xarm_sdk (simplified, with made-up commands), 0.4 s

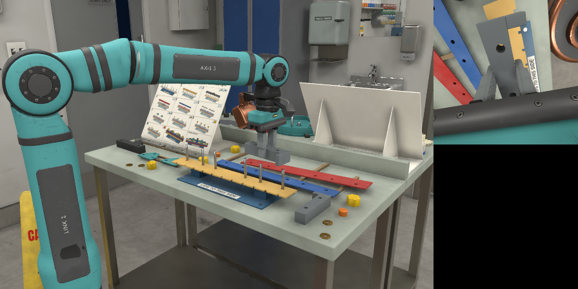R 493 -289 140, 0 1 -100, -95 32 0, 30. Base. Camera -461 -635 477, 85 44 -30, 46 -89 -3
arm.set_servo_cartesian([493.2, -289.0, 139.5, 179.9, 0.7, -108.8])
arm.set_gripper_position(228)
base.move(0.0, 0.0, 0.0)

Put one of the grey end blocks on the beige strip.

arm.set_servo_cartesian([490.3, -307.6, 130.2, 180.0, 0.1, -104.3])
arm.set_gripper_position(2)
base.move(-0.1, -0.1, 0.0)
